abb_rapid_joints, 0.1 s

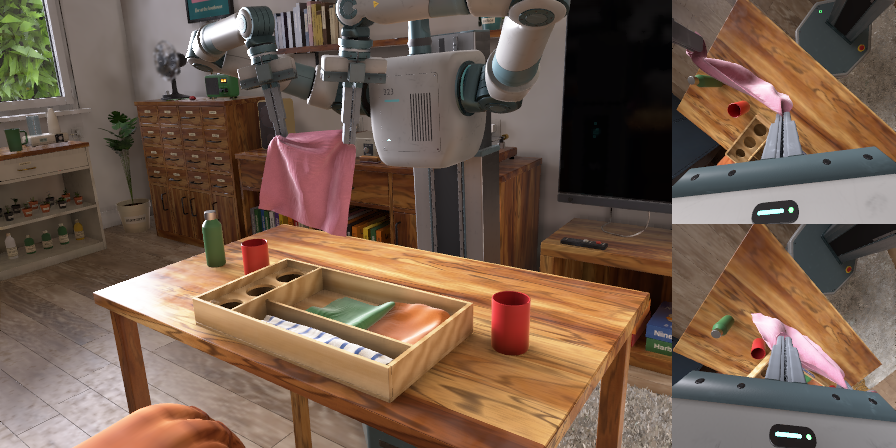R joints 118 40 -92 117 -62 84 -136, 485 -160 300, 0 20 -98, -55 82 17, 2. L joints 119 34 -95 116 118 -79 -51, 486 44 299, 0 -16 -99, -74 66 -11, 2. Torso joints 604. Base. Camera 1425 802 460, -73 -63 -28, -64 77 -6
T_ROB_R: MoveAbsJ [117.5,40.1,-92.4,117.4,-62.5,84.3,-135.6], vmax, fine, tool0;
T_ROB_R: g_MoveTo 1.7;
T_ROB_L: MoveAbsJ [118.6,34.4,-95.1,116.2,117.6,-79.0,-51.4], vmax, fine, tool0;
T_ROB_L: g_MoveTo 1.8;
Set_torso [603.9];
Set_base [0.0,0.0,0.0];

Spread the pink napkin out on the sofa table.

T_ROB_R: MoveAbsJ [118.3,45.1,-93.2,116.0,-61.6,87.0,-137.4], vmax, fine, tool0;
T_ROB_R: g_MoveTo 0.0;
T_ROB_L: MoveAbsJ [118.1,29.1,-94.2,112.3,117.6,-77.9,-51.8], vmax, fine, tool0;
T_ROB_L: g_MoveTo 0.0;
Set_base [0.0,-0.1,0.0];
